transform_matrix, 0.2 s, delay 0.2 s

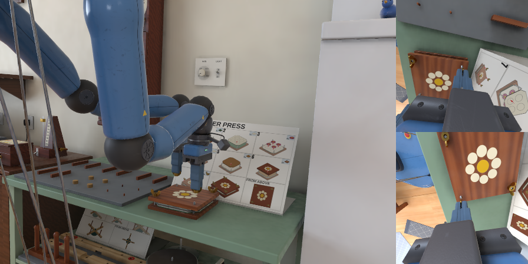R 448 -206 839, 0 0 -100, 100 3 0, 2. L 573 -57 839, 0 0 -100, 100 2 0, 2. Base. Camera -360 -642 1105, 87 47 -12, 48 -87 5
right matrix: -0.028 1.000 -0.004 0.448 1.000 0.028 -0.003 -0.206 -0.003 -0.004 -1.000 0.839; gripper: 0.002
left matrix: -0.024 1.000 -0.002 0.573 1.000 0.024 0.002 -0.057 0.003 -0.002 -1.000 0.839; gripper: 0.002
base: 0.000 0.000 0.000

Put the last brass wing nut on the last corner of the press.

right matrix: -0.028 1.000 -0.004 0.448 1.000 0.028 -0.003 -0.205 -0.003 -0.004 -1.000 0.839; gripper: 0.000
left matrix: -0.030 1.000 0.006 0.574 1.000 0.030 -0.002 -0.062 -0.002 0.006 -1.000 0.839; gripper: 0.000
